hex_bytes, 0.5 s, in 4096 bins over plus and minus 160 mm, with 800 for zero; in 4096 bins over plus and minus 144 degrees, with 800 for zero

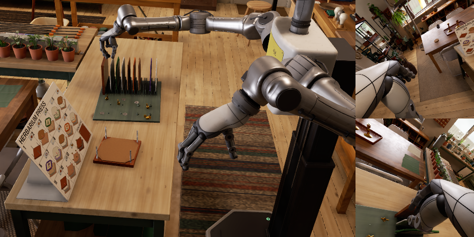R -282 862 1820, 9 100 -3, -93 9 36, 10, tips 16 37 134, 25 64 135, 7 63 135, -11 43 71. L 104 594 743, 0 100 1, 97 0 26, 104, tips 9 10 133, 25 -112 135, 6 -113 135, -11 -113 131. Base. Camera 1107, 3 55 83, 100 -6 0

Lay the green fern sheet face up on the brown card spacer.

3A38CF88C7368066E8E848008008008008008008008008008008008008098047FB800800800000800800800800800800800800800800800800800800800
